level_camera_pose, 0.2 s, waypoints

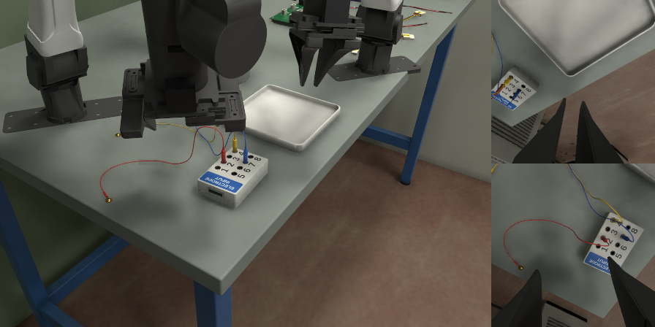R -72 292 484, -1 99 15, 99 -1 13, 75. L 94 284 587, -4 97 -23, 99 6 9, 17. Camera 1245, 1 60 80, 100 -1 0
R482573371499599515599499513075 L523571397496597477599506509017

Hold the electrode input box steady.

R484574370502598521600498503075 L521571395493595468600507500017
